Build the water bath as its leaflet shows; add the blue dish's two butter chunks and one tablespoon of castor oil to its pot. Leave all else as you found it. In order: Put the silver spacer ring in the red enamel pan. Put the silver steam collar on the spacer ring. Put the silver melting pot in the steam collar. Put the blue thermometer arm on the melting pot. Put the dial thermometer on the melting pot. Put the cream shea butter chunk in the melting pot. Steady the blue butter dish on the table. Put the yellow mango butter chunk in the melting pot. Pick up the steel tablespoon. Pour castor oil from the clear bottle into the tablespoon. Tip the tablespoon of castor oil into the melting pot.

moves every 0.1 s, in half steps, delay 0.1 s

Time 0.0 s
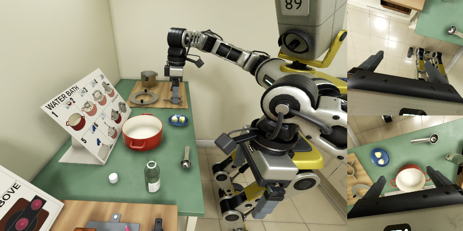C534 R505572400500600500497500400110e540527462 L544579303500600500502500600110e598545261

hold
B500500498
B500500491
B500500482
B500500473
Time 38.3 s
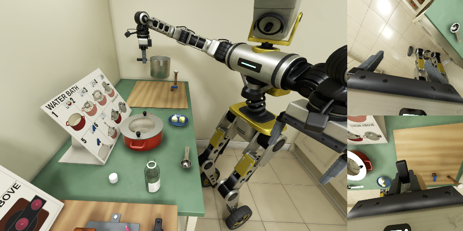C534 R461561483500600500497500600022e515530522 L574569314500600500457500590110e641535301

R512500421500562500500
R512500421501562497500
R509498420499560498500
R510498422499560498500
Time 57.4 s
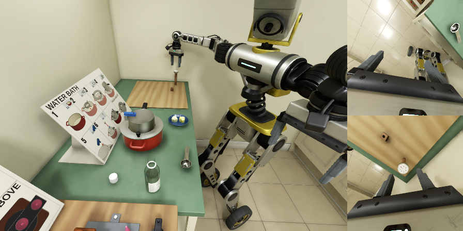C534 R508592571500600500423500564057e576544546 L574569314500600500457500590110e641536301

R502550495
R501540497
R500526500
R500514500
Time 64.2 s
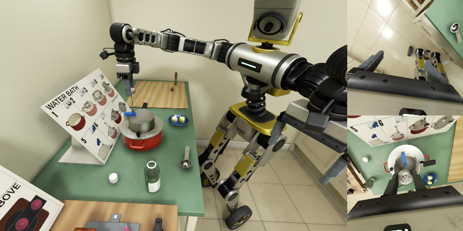C534 R458571400500600502499498600036e497529458 L574569314500600500457500590110e641536301

R500510500
R500502500
hold
hold
R500522500
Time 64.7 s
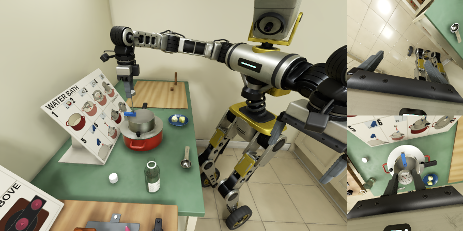C534 R458572400500600502499498600036e497530459 L574569314500600500457500590110e641536301

R500548500
R500566500
R500572500
R500570500
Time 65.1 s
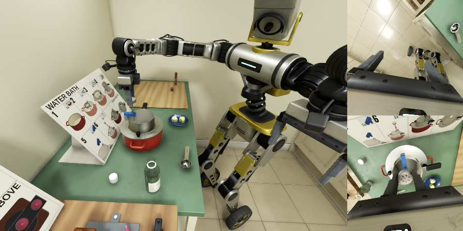C534 R458585400500600502499498600036e496536460 L574569314500600500457500590110e641536301

R500560500
R500542500
R500528500
R500514500
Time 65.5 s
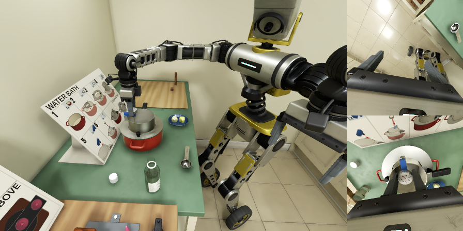C534 R458595400500600502499498600036e495541461 L574569314500600500457500590110e641536301

hold
hold
R500502500502500499518
hold
R500500500500500500500
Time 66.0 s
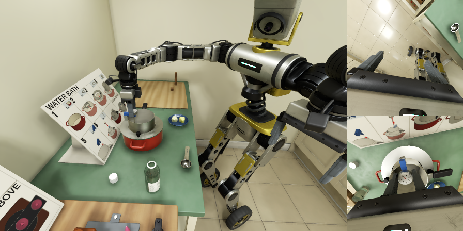C534 R458595400500600503499497600054e496541460 L574569314500600500457500590110e641536301

hold
hold
R500500500
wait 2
R500480500
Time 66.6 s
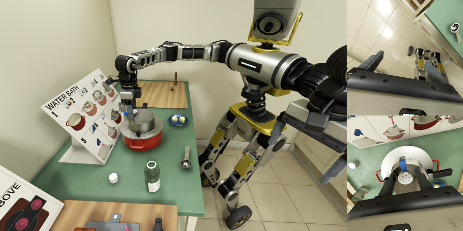C534 R458595400500600503499497600054e496541461 L574569314500600500457500590110e641536301

R500460500
R500452500
R500462500
R500478500
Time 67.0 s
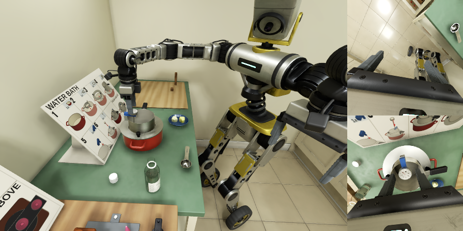C534 R458588400500600502499498600054e496537460 L574569314500600500457500590110e641536301

hold
hold
hold
B500500495
B500500483
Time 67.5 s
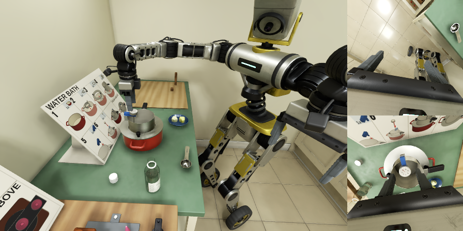C534 R458586401500600503499497600054e496537461 L574569314500600500457500590110e641536301

B500500466
R499500503 L498500501 B500500450
L496500502 B500500440
R499500503 B500500436
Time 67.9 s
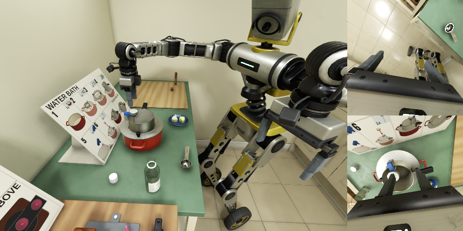C534 R456586418500600503511497599054e501537475 L561569318500600500468500595110e623536297

B500500439
B500500447
B500500460
L502500499 B500500476
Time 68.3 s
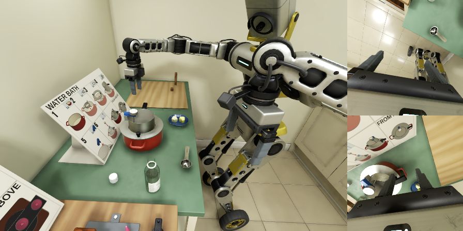C534 R457586444501600502528498596054e511537491 L543569328500600500485500599110e602535296

R501500497
R500500496 L503500496
hold
L500500500
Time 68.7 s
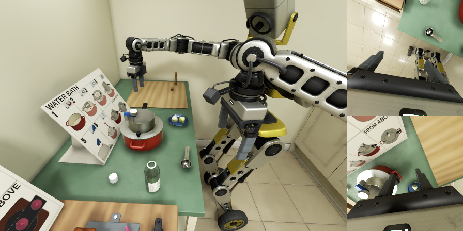C534 R457586447501600502530498595054e511537492 L541569329500600500487500599110e600536296

hold
hold
hold
R520510496500498500500
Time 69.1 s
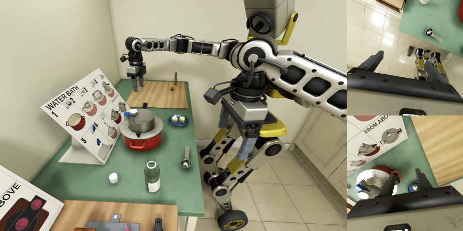C534 R457586447501600502530497595054e511537492 L540569329500600500487500599110e600536296

R545522491500494500500
R569532490498490501500
R585538485497490499500
R593542483497488499500
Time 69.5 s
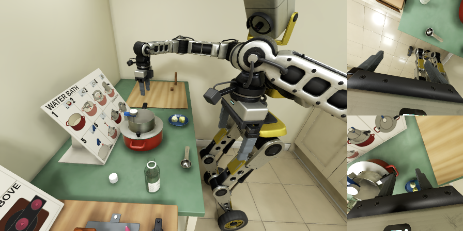C534 R471592445500600501525499597054e514541502 L540569329500600500488500599110e600536296

R595544482500488500500
R595544482500488500500
R595544482499488498497
R589544483497488499500
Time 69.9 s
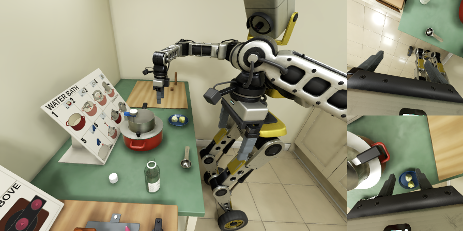C534 R491602441500600501515499599051e516545508 L540569329500600500488500599110e600536296

R583540485497490499500
R566530487499492498500
R545520491500494500500
R522510495
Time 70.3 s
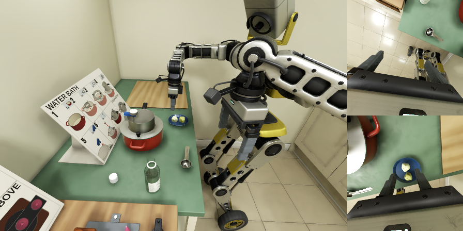C534 R506609438499600500509500600051e517550509 L540569329500600500488500599110e600536296

hold
R500500500
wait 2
R496512502500482500494
R494524506499466498486
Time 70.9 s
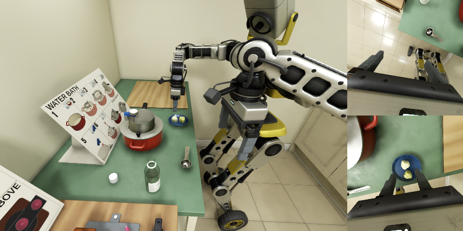C534 R506609438499600500507500600051e517550509 L540569329500600500488500599110e600536296

R494530506501456497500
R494534506502452499491
R494540506500452500500
R492544507500456500500
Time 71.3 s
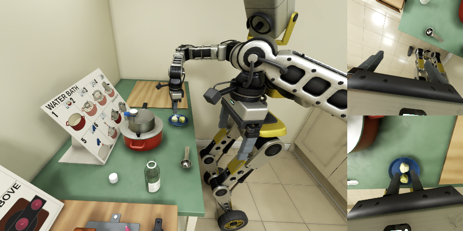C534 R505616439501600500474500597028e517553509 L540569329500600500488500599110e600536296

R496548505500472500500e502512499
R498548501498488501500
R500538500
R502532504
